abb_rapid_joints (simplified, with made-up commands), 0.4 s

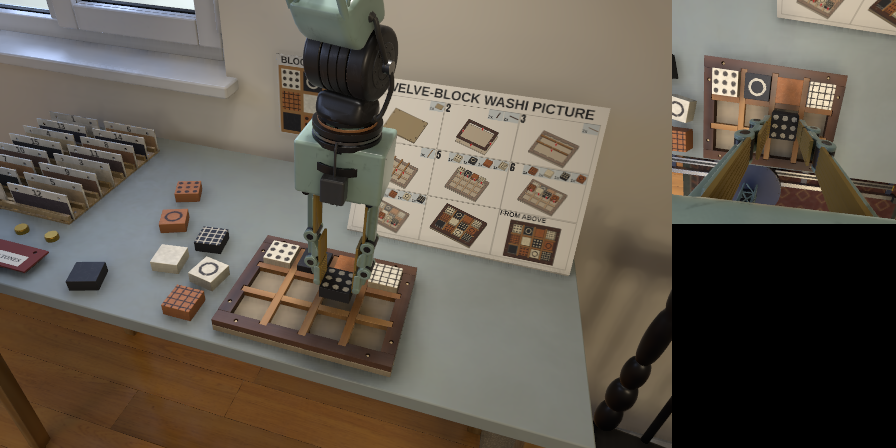R joints 14 44 108 1 28 -15, 753 -174 80, 0 1 -100, 0 -100 -1, 49. Torso joints 143. Camera 193 -326 614, 77 22 -60, 30 -96 3
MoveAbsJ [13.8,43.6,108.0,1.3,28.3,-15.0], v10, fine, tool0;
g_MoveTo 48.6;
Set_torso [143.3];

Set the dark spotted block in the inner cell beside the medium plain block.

MoveAbsJ [13.5,44.3,108.2,-0.4,27.4,-13.4], v30, fine, tool0;
g_MoveTo 39.4;
